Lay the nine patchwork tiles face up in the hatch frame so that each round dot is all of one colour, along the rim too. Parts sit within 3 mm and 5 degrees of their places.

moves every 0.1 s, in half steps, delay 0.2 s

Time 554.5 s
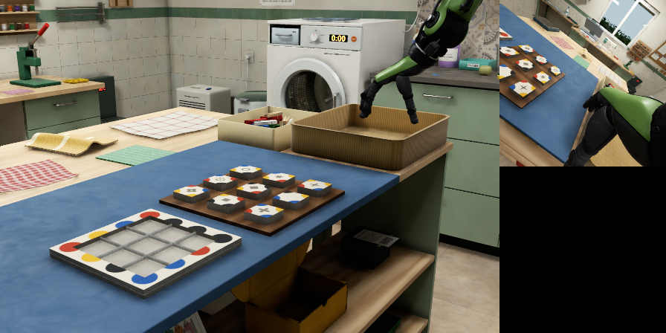C516 R579564560500600500417500556096t515488623i521606624m504606625r487607622e637453544

hold
E491502
E467508
E434516
E400525
E375531
E362534
E365533
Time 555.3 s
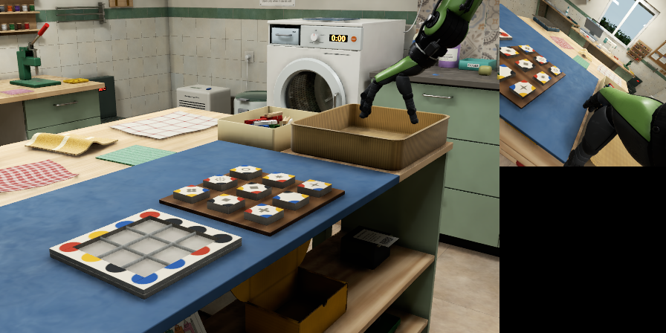C516 R579564560500600500417500556096t515488623i521606624m504606625r487607622e637453544

E383529
E414521
hold
hold
hold
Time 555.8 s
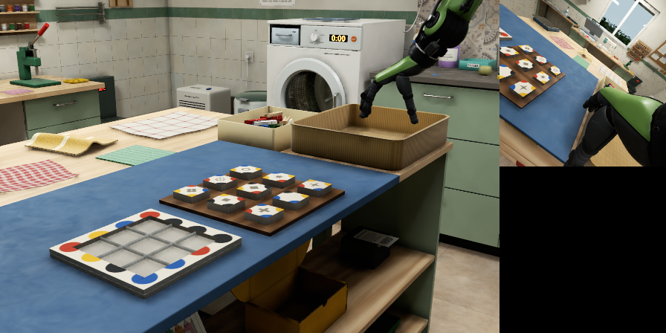C516 R579564560500600500417500556096t515488623i521606624m504606625r487607622e637453544

hold
hold
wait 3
Ri501500500r500495501
Rm501500500r500472499
Ri502500500m502500500r501440477
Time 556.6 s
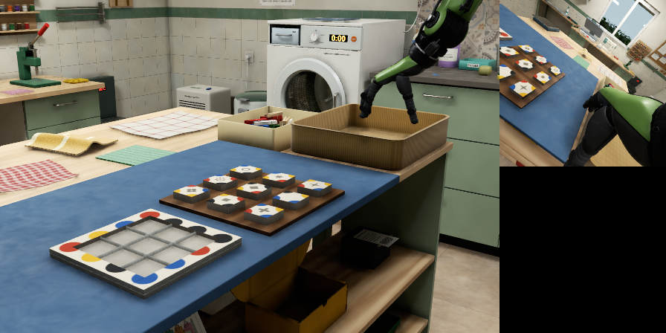C516 R579564560500600500417500556096t515488623i521606624m504606625r487607622e637453544

Rm502500500r502442452
Rr506469452
Rr502493469
Rr500500489
Rr500500495
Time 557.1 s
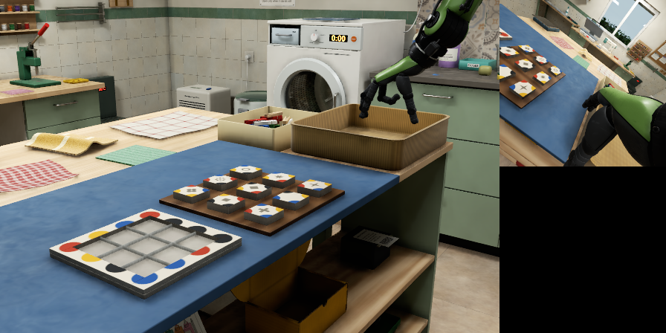C516 R579564560500600500417500556096t515488623i523606624m506606625r490540571e637453544

R503498496498498502500t500506501i500490501m500493500
R508494487492490503500t500512501i500485501m500488500
R518492474483480506500t500513501i501487500m500488500
R529496462476470511500t500512500i501496500m500488500
R544510457474464515500t500505500i500496500m500495500
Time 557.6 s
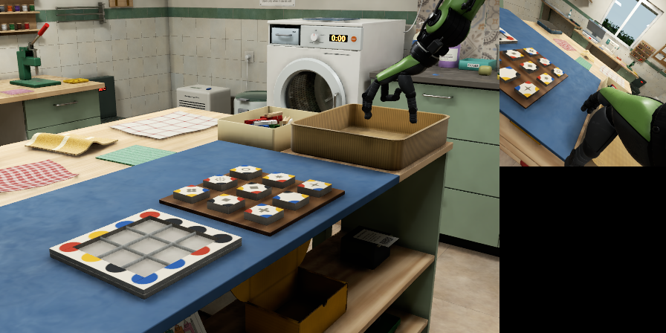C516 R581563557498600494413502550079t515499624i523591625m506595625r490540566e644455545

R561536466474464511500t500504500m500495500
R577558482479468503500t500505500i500496500m500498500r500500499
R587566499486472498500t500502500i500499500r499500500
R594566508490476497500
R604560508492478501500
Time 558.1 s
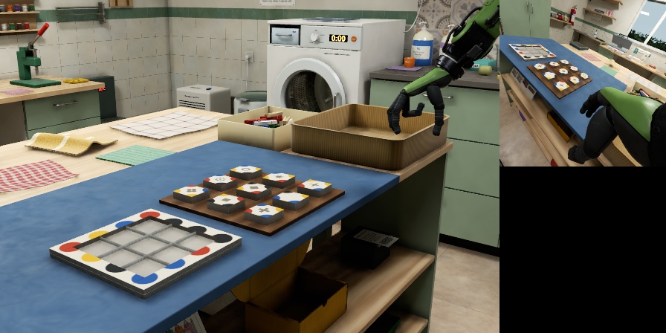C516 R598573550497597474403503523065t515507624i524587625m506588625r490540566e665470544

R604552504495480507500
R597540501497482510500r501500500
R579530498499486508500
R555520499499490504500
R533512498500494502500
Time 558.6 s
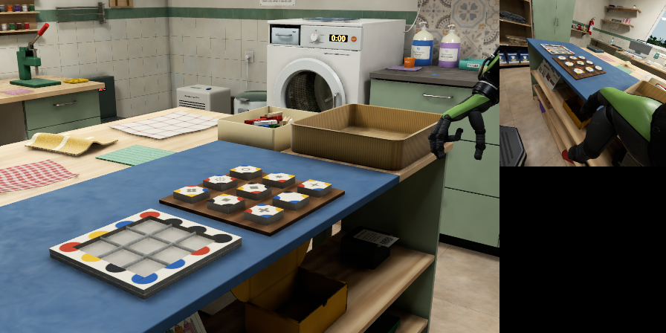C516 R622585551496595470400497506066t515507624i524587625m506588625r490540566e678482540

R514506500
R504502501
hold
hold
B500500501
B501500507
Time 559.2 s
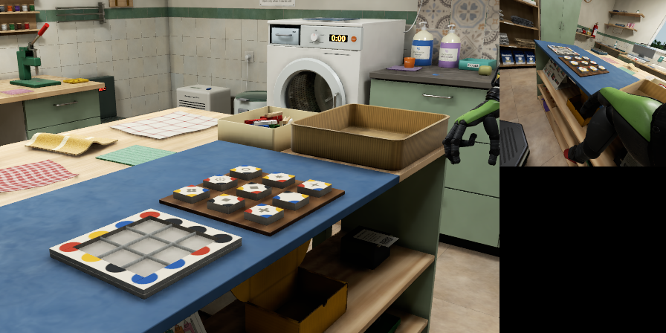C516 R627587551496595469400496503066t515507624i524587625m506588625r490540566e680483539

B502500517
B503500529
R496500499 B504500539
B505500548
R496498499 B506500557
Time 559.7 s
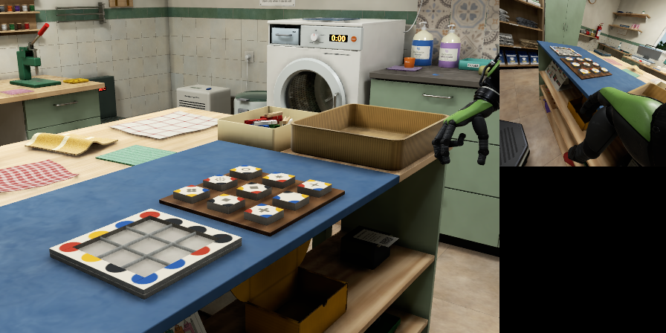C516 R619587551497595469400496498066t515507624i524587625m506588625r490540566e675483541

B507500564
B508500571
B509501576
R498500499 B509501581
B509501583
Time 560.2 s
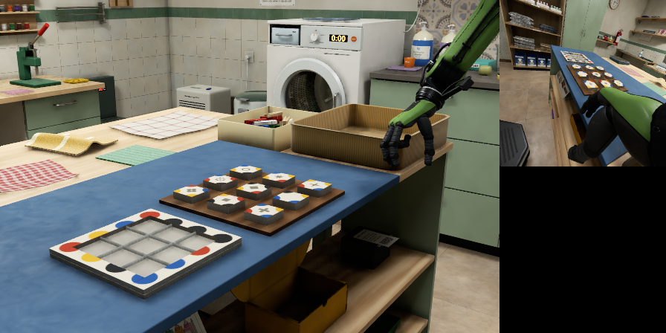C516 R587587546504595469403496476066t515507624i524587625m506588625r490540566e645483549

B509501584
B509501584
R500500497 B509501583
B509501581
B509501577
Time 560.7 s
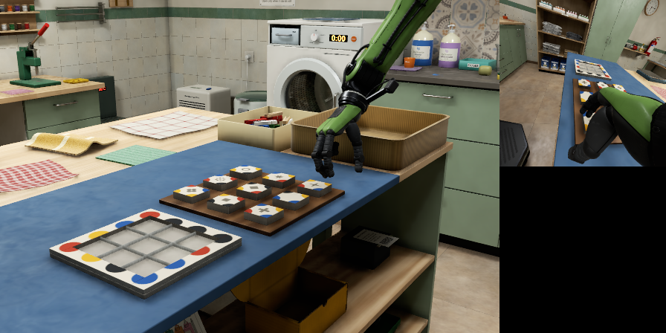C516 R547587529513595472415497448066t515507624i524587625m506588625r490540566e602483550

B508501572
B507501565
B506500558
R501500502 B505500549
R501500502 B504500540
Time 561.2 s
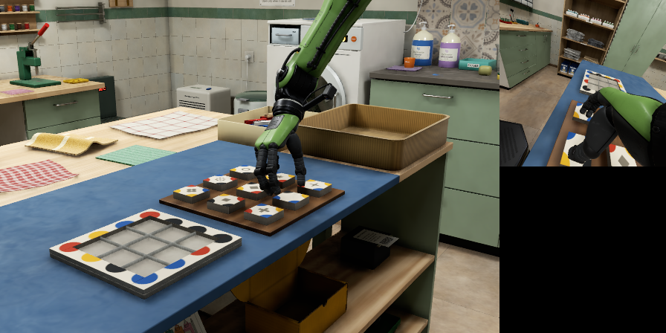C516 R517587505520595476431497428066t515507624i524587625m506588625r490540566e564483539

B504500531
R503500501 B503500521
R501500502
R502500504
hold
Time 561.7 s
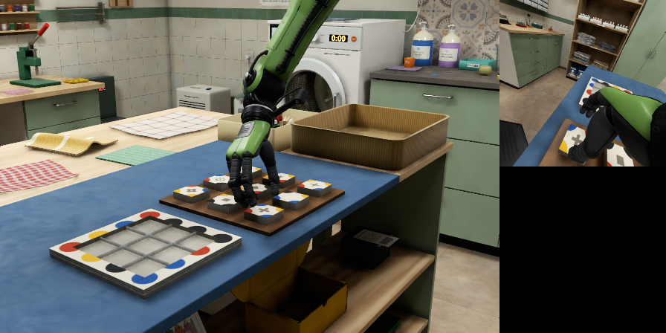C516 R506587492523595479440497420066t515507624i524587625m506588625r490540566e546483529

hold
R499500498
hold
hold
hold
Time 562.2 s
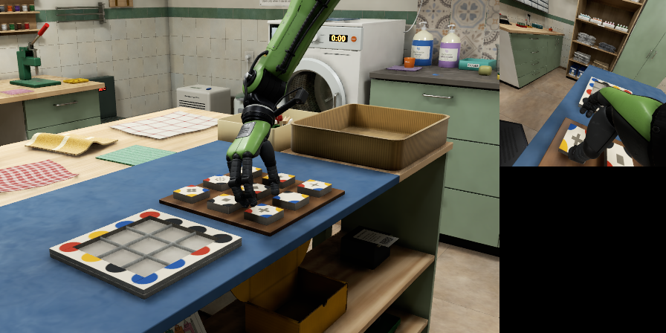C516 R506587493523595479440496420066t515507624i524587625m506588625r490540566e547483530

hold
R500494500
R500486500e500486500
R500480500e500480500
R502486499e500486500
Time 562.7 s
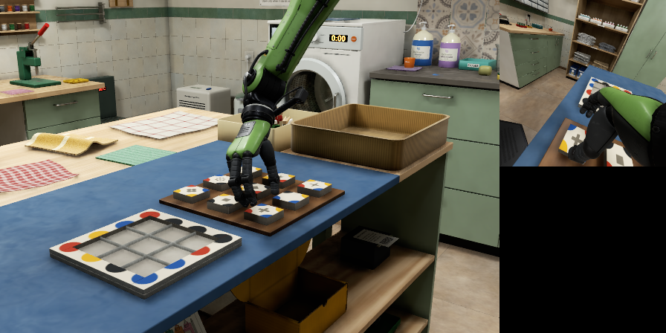C516 R506586493523595479440496420066t515507624i524587625m506588625r490540566e547483530

hold
hold
hold
hold
R501514502508502507500
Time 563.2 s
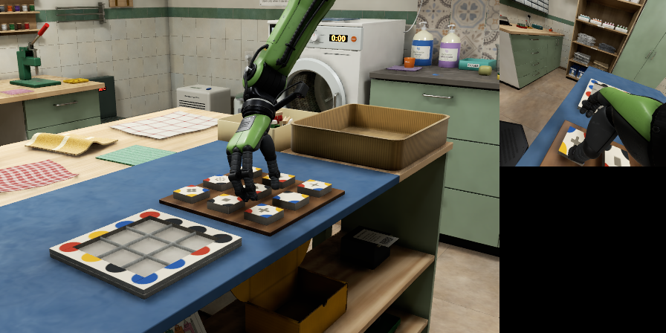C516 R506584493523595479440496420066t515507624i524587625m506588625r490540566e547480530

R505530504515504515500
R510542506522504520500
R512542505526504523500
R507534501524502524500
R504522498517502520500
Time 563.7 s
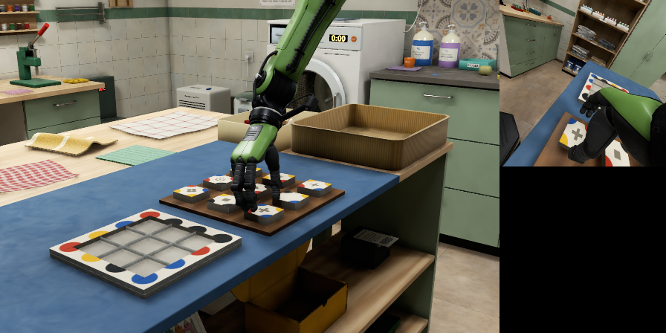C516 R507591494512599490438499421066t515507624i524587625m506588625r490540566e550482531

R501510497510500511500
hold
hold
hold
Rt500509500i500492500m500492500
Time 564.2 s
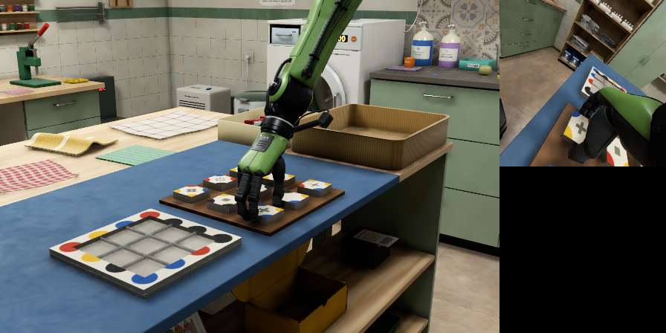C516 R507595494501600500438501422066t515507624i524587625m506588625r490540566e555485533

Rt500512500i500488500m500488500
Rt500512500i500488500m500488500
Rt500502500i500500499m500500499
Rt501514498i499496499m500497498r500500498
Rt502527494i499490498m500491497r500500497
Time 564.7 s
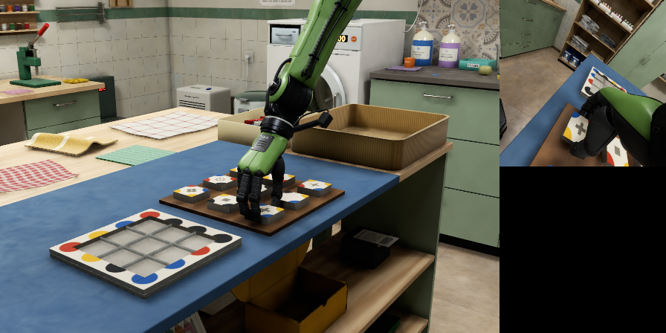C516 R507595494501600500438501422051t515513625i524579625m506579626r490540566e555485533

Rt502530493i499486498m500487497
Rt502531492i499482497m500483496r500500497
R500494500495500496500r500500497
R496484502486500487500
R489474508481502481500r500500497
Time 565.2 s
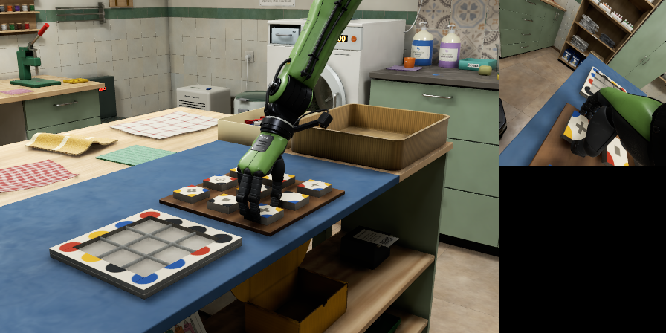C516 R507594494502600499438500422048t515516624i524579625m507579625r490541562e554485533

R481466515479504477500
R471468527483514484500r500501497
R458478540491526496500
R444490557499540507500
R435498570503548514500r499501498
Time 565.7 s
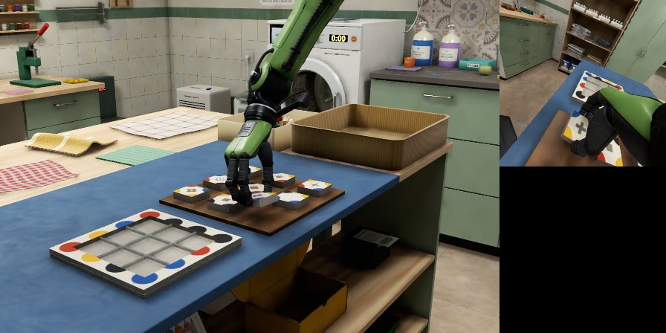C516 R501588499514598483430498428048t515516624i524579625m507579625r490541558e551483531

R427502581508558519500
R423502590509566522500
R422502597509574525500t504532491r500501500
R424500601509582525500
R430498595509588525500
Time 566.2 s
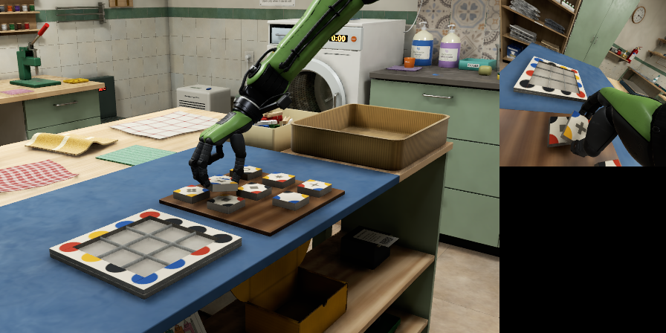C516 R484587518493599486406489466048t515516624i524579625m507579625r489542556e558489534

R441498585508590523500
R456498571507592521500
R468498560505594518500t502531492
R479498547502594512500
R487496536497594508500t502530493i498484498m499485497
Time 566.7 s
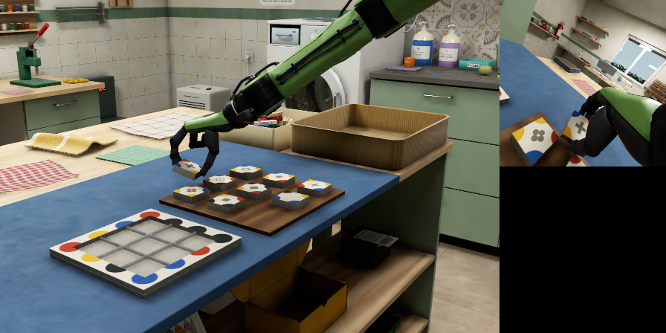C516 R469587541470595506413470540048t516516624i524579625m507579625r490543556e566506532

R493494526491594505500
R498494522485594501500
R502496517479592500500
R502498512476590497500t502529493i499485498m500487497
R506500508471588497500
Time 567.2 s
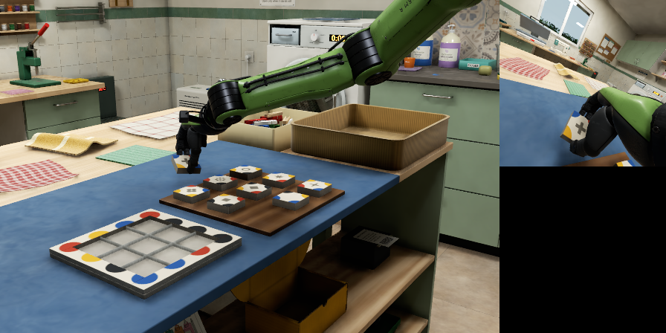C516 R466587550478595522473473592048t516516624i524579625m506579625r490543556e558527517

R513502502470586498500t501528494
R526502493471586497500
R540500477472588494500
R551496460476584492500
R554490447483576489500
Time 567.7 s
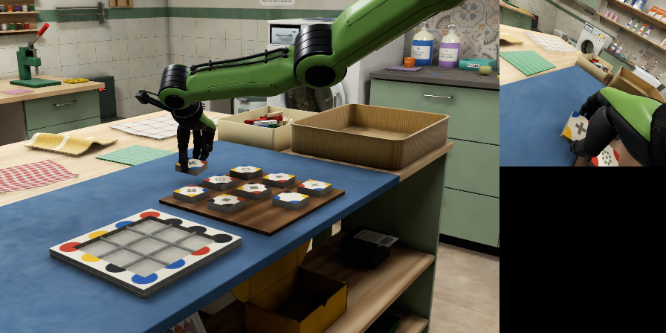C516 R471589549494600505554499584048t515515624i524578626m507579625r490543556e527522497

R548484445490562485500
R535484455493544488500
R523488470497526490500
R511492487
hold
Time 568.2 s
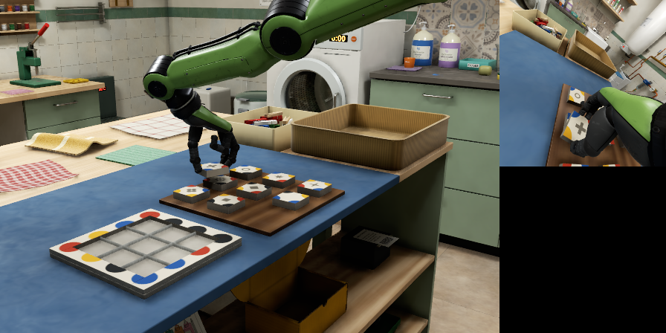C516 R482586537503600497587499549048t515515625i524578626m507579625r490543556e518511492

R502498499500500500500
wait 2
Rt503528493
hold
B500500507
Rt503530492m499486496 B500500522
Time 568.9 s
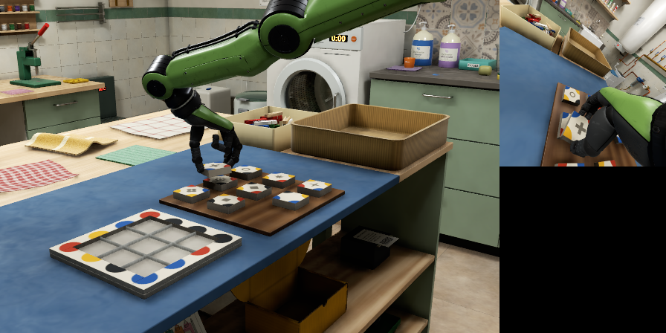C516 R482586537504600496588498547048t515515624i524578626m507579625r490543556e518511492

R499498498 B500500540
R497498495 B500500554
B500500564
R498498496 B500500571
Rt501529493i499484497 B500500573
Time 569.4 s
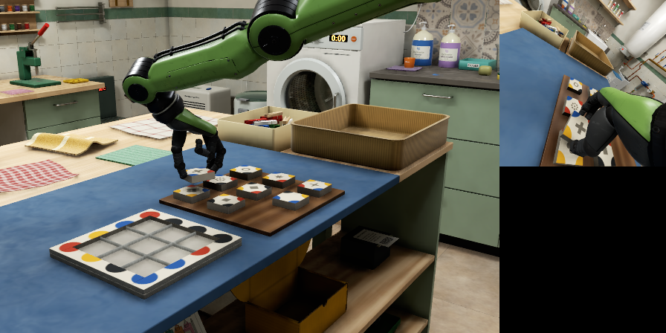C516 R469586520505600497582498558048t516516624i524579626m506579625r490543556e508511477

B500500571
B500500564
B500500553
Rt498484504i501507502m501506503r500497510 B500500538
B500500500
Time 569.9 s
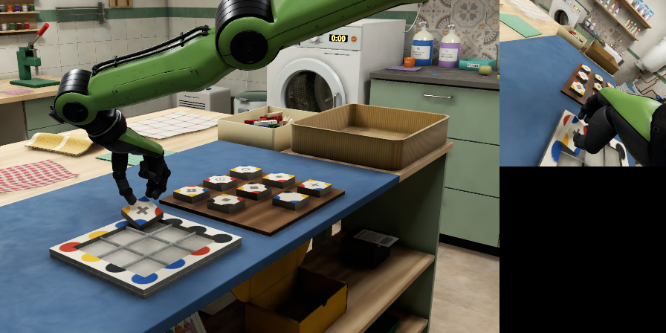C516 R450585484505600498567498575015t517537620i523566624m506568622r490543556e499511454

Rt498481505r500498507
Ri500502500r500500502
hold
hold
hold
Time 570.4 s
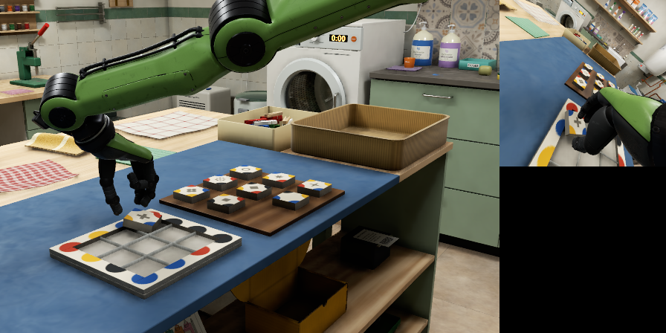C516 R448586479505600498564498577038t515521624i524573625m507574625r490540565e498511449

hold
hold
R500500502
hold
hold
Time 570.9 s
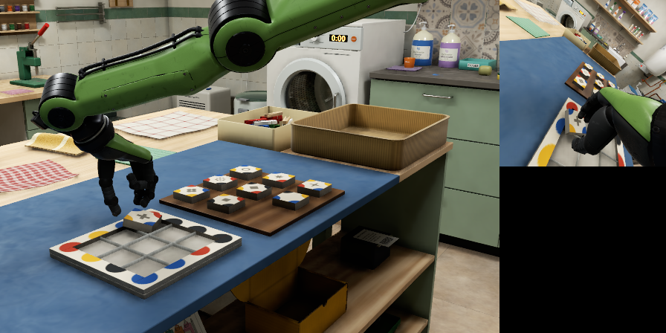C516 R448586478505600498564498577038t514520625i524573625m507574625r490540566e498511449

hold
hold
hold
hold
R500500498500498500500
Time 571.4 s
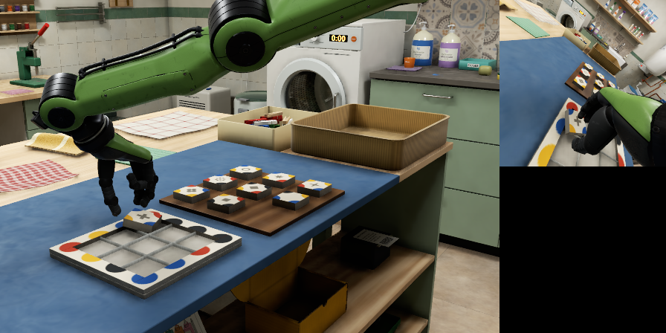C516 R448585478505600498564498577038t514520625i524573625m507574625r490540566e498511449

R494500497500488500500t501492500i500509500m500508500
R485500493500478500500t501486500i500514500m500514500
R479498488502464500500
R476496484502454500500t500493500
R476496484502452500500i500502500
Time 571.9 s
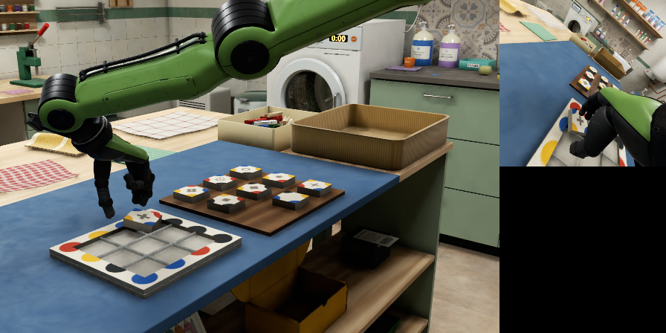C516 R446585477505600499555498583058t515511625i524584625m507584625r490540566e499514450

R480494486502456502500
R485496487502466502500
R491498491500476502500
R495498494500488500500
hold
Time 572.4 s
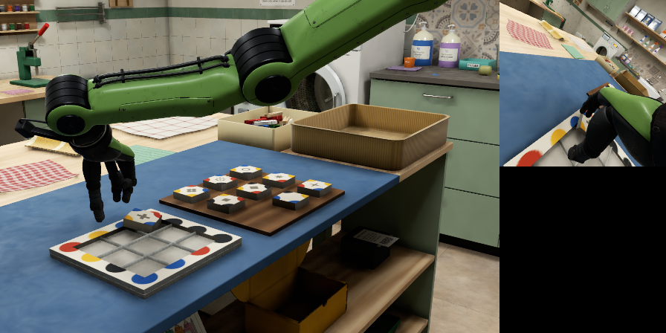C516 R441584473504600503521496598066t515506625i524587625m507587625r490540566e506525456

hold
hold
R500500500 B496500500
B484500500
B469500500
B462500500
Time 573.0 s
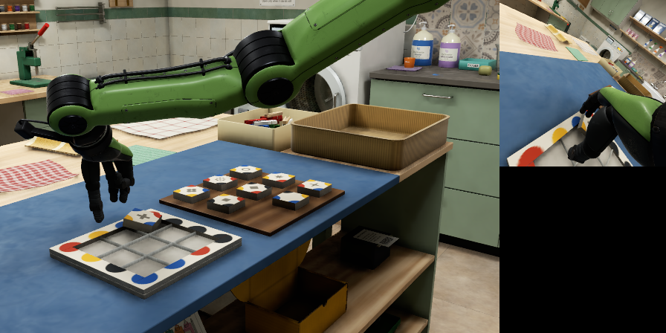C516 R441584473505600503518496598066t515506625i524587625m507587625r490540566e509525458

B466500500
B481500500
hold
hold
hold
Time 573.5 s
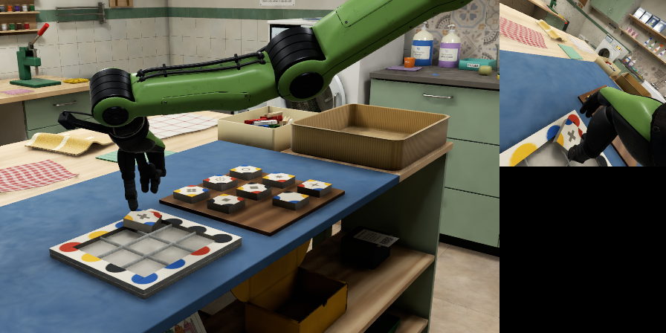C516 R453583484504600502518497598066t515506625i524587625m507587625r490540566e518525467

hold
hold
hold
hold
hold
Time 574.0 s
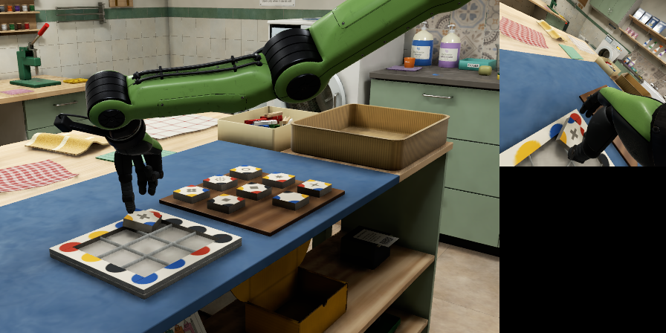C516 R452584483504600503518496598066t515506625i524587625m507587625r490540566e518525466

R500500500
hold
R502496500
R500484498e500486500
R500468498e500468500
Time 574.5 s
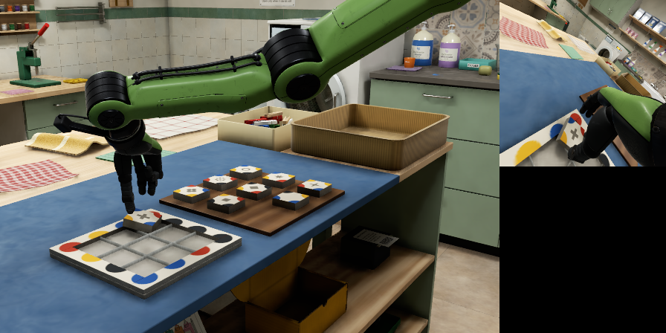C516 R452584483504600503518496598066t515506625i524587625m507587625r490540566e518525466

R500454500e500454500
R502448502e500452502
R502450502e500454500
R502462500e500456498
R500480500
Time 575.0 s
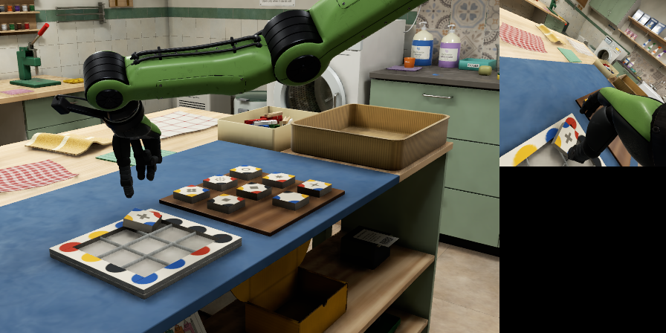C516 R452574483504600503518496598066t515506625i524587625m507587625r490540566e518515467

hold
hold
hold
hold
R502512498500500504500
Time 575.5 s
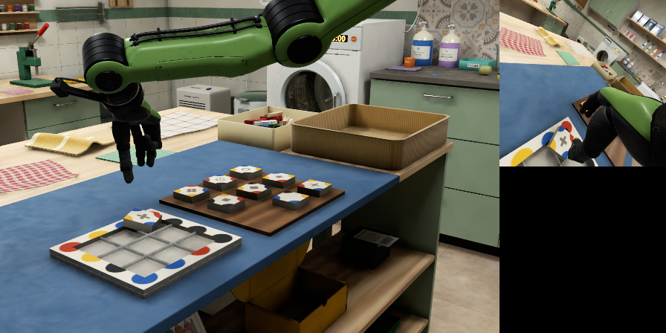C516 R452571483504600503518496598066t515506625i524587625m507587625r490540566e518512466

R502526498503500510500
R504548500504500516500
R506560501504500522500
R508572501503500526500
R508570501501500528500
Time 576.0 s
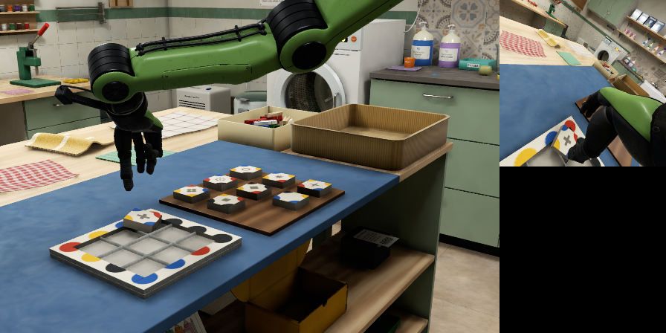C516 R452577483496600505518496598066t515506625i524587625m507587625r490540566e522517467

R508558501498498520500
R504540502497498510500
R500526500496500504500
R500516498
R500508498
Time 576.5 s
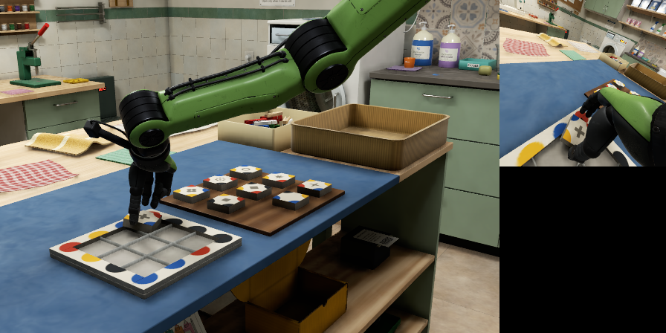C516 R453591484480598504518500598066t515506625i524587625m507587625r490540566e528522470

hold
hold
hold
Rt500508500i500491500m500492500
Rt500511500i500488500m500488500
Rt500511500i500488500m500488500
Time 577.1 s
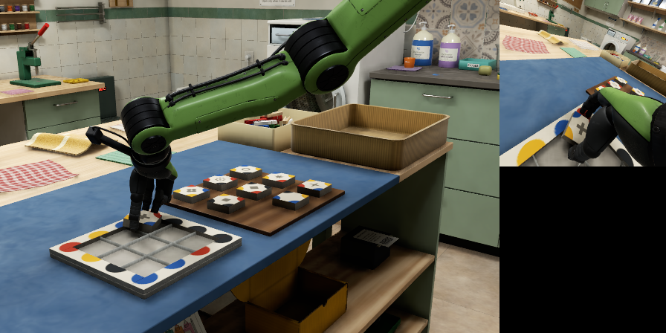C516 R453593483479598503518501598066t515506625i524587625m507587625r490540566e528522469

Rt500503500i500501500m500495500
Rt501509499i499496500m499496499r500500499
Rt501522496i499490498m499491497r500500497
Rt502532492i498484497m499485495
Rt502530493r500500497
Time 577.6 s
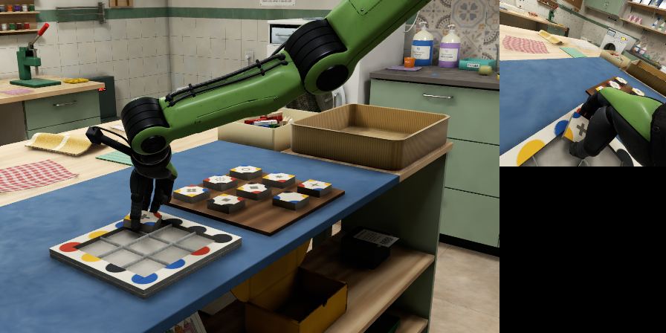C516 R453593483479598503518501598051t515513625i524579626m507579626r490540565e528522469

R500494500t502532492i499482497m500483495r500500497
R500484500502500500500
R502474498504502498500r500501497
R504464496504504496500
R509466489501512492500t503531492i498483497m499484496r500501497
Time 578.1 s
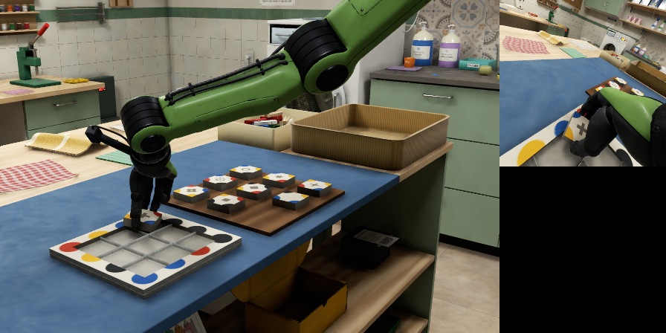C516 R453592483480598504518500598048t515515625i524578625m507578625r490540560e528522469

R518476480498526484500
R529490471494536477500t502529493i498484497m499485496r500501498
R535496466493540475500
R537498468494536477500t502528493r500501499
R532498477494528482500i499485497r500501499
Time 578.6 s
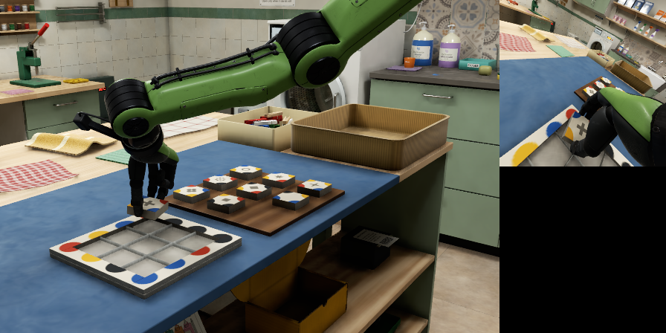C516 R457586480491599506534498594048t515515624i524578625m506578625r490542557e523519464

R521498486497518490500
R512498495
R504498500500502498500
hold
hold
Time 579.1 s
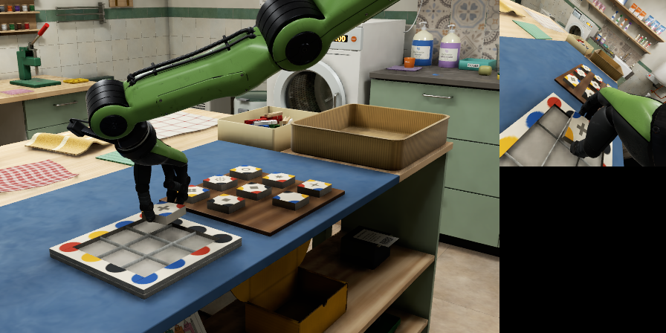C516 R464586474505600503553495585048t515514624i524577625m506578625r490543555e516512454

hold
B504500498
B516500492
B533500484
B547499477
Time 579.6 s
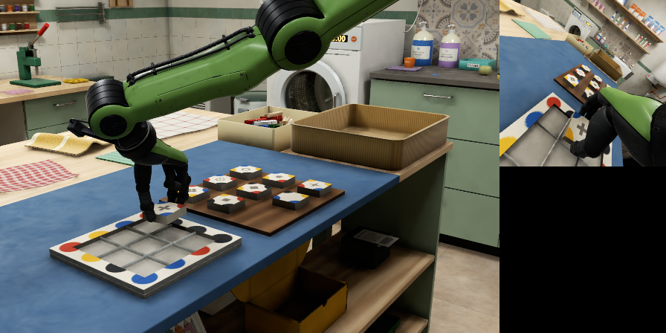C516 R464586475506600502553495585048t515514624i524577625m506578625r490543555e516511454

R491504493 B553499473
B553499473
B545499477
B532499483
B514500493
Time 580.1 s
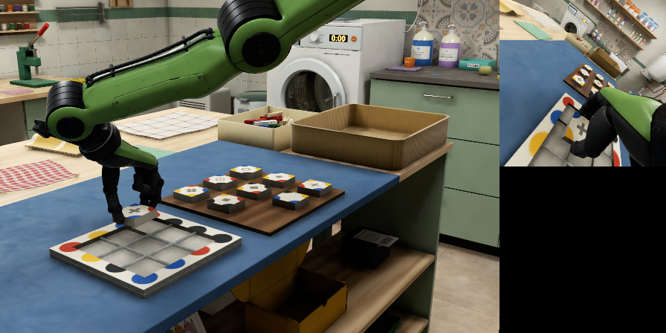C516 R450586472506600502559495580048t515514624i524577625m506578625r490543555e501511448

hold
hold
hold
hold
hold
